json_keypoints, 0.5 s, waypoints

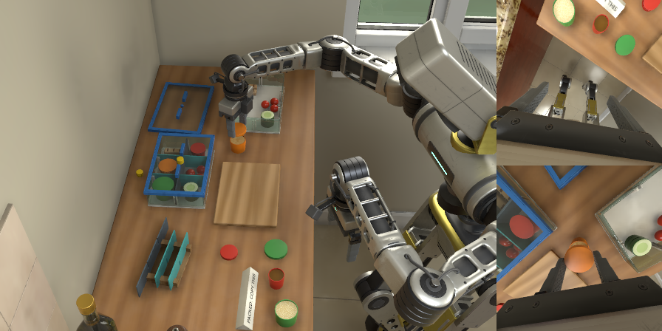R 473 -461 90, 0 0 -100, -71 -70 0, 52. L 353 48 171, 0 0 -100, 0 -100 0, 110. Base. Camera 760 838 1305, -16 -67 -72, -97 26 -2
{"right": {"points": [472.7, -461.2, 209.6, 498.3, -435.9, 89.6, 447.1, -486.1, 89.6]}, "left": {"points": [352.8, 47.6, 290.9, 352.9, -17.4, 170.9, 352.8, 112.6, 170.9]}, "base": [0.0, 0.0, 0.000]}

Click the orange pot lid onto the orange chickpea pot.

{"right": {"points": [472.6, -460.8, 161.6, 493.0, -440.2, 41.6, 452.0, -481.1, 41.6]}, "left": {"points": [353.0, 47.4, 291.0, 353.0, -17.6, 171.0, 353.0, 112.4, 171.0]}, "base": [-0.1, 0.0, 0.000]}
